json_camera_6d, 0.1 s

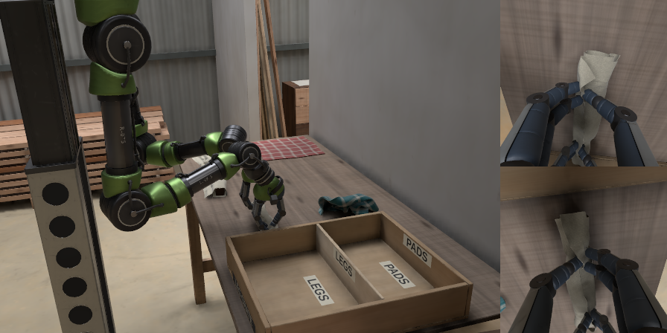R 55 173 1350, 1 94 34, -97 9 -22, 0, tips 0 -8 146, 12 11 148, -12 7 147. L 19 126 1473, 1 94 34, 97 -10 24, 0, tips 0 7 146, 12 -11 146, -12 -7 147. Base. Camera 685, -4 -94 -35
{"right": {"position": [0.055, 0.173, 1.350], "rotation": [0.237, 0.328, -0.914, -0.971, 0.091, -0.220], "gripper": 0.000, "thumb": [0.000, -0.008, 0.146], "index": [0.012, 0.011, 0.148], "middle": [-0.012, 0.007, 0.147]}, "left": {"position": [0.019, 0.126, 1.473], "rotation": [-0.261, -0.327, 0.908, 0.965, -0.097, 0.242], "gripper": 0.000, "thumb": [0.000, 0.007, 0.146], "index": [0.012, -0.011, 0.146], "middle": [-0.012, -0.007, 0.147]}, "base": [0.000, 0.000, 0.000]}

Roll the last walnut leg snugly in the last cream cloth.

{"right": {"position": [0.055, 0.174, 1.350], "rotation": [0.238, 0.328, -0.914, -0.971, 0.090, -0.220], "gripper": 0.000, "thumb": [0.000, -0.008, 0.146], "index": [0.012, 0.009, 0.147], "middle": [-0.012, 0.002, 0.147]}, "left": {"position": [0.019, 0.126, 1.473], "rotation": [-0.261, -0.327, 0.908, 0.965, -0.097, 0.242], "gripper": 0.000, "thumb": [0.000, 0.001, 0.146], "index": [0.012, -0.006, 0.146], "middle": [-0.012, -0.002, 0.147]}, "base": [0.000, 0.000, 0.000]}
